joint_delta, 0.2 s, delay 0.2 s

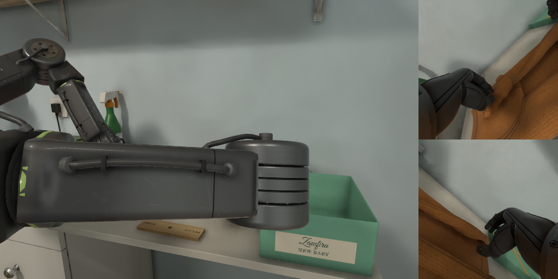R joints 82 44 -103 104 0 -40 93, 628 -94 37, 53 20 -83, 77 29 56, 36, tips 13 15 104, 17 63 105, 3 63 105, -11 64 102, -23 66 92. L joints 119 13 -139 120 47 -77 140, 521 102 33, 30 12 -95, -89 -33 -32, 0, tips 14 -37 102, 18 -49 105, 4 -48 104, -10 -43 102, -24 -45 92. Torso joints 573. Base. Camera 58 -526 326, 76 61 -22, 62 -78 -2

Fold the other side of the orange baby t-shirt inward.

R583460441470678509425505t500497500i500503500m500503500r500501500l500502500 L495498498498496499504501t500492497i499508497m500501500r500500500l500500500 T503 B500500500
